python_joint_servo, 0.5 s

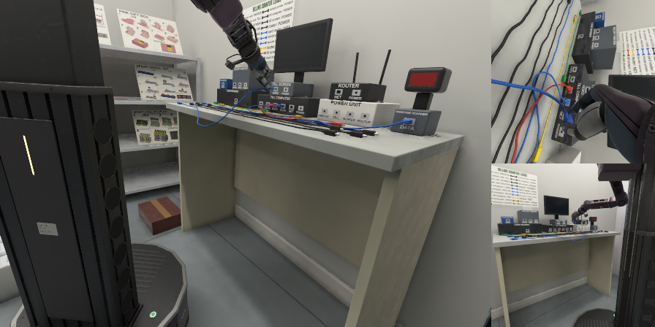R joints -46 35 32 119 10 -43 -8, 272 -497 955, 6 -66 -75, 100 10 0, 5, tips 13 27 104, 14 51 105, 5 37 53, -9 36 47, -18 35 43. Torso joints 811. Base. Camera -588 -476 939, 95 4 -31, 7 -100 6
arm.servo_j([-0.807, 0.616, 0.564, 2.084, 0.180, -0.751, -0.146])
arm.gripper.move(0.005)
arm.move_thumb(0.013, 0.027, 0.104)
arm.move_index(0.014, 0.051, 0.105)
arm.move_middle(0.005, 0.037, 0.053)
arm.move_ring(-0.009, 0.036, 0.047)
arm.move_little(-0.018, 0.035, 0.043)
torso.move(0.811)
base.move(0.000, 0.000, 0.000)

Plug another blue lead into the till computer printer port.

arm.servo_j([-0.574, 0.941, 0.218, 1.879, 0.373, -0.533, -0.264])
arm.gripper.move(0.000)
arm.move_thumb(0.015, 0.044, 0.098)
arm.move_index(0.016, 0.034, 0.099)
arm.move_little(-0.018, 0.034, 0.044)
